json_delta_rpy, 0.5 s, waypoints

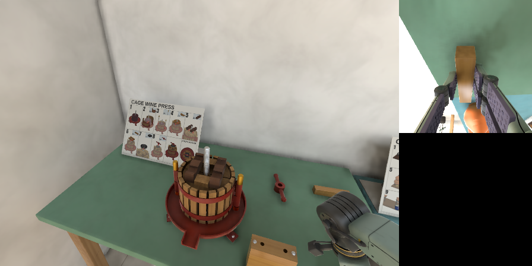R 559 -286 56, -4 -44 -90, 99 -10 1, 25. Base. Camera 242 27 616, 82 26 -51, 30 -95 0

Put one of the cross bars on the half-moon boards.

{"arm": {"position": {"x": 0.2, "y": 1.1, "z": 23.2}, "rotation": {"roll": -0.1, "pitch": 0.1, "yaw": -1.1}, "grip": 0.00}}
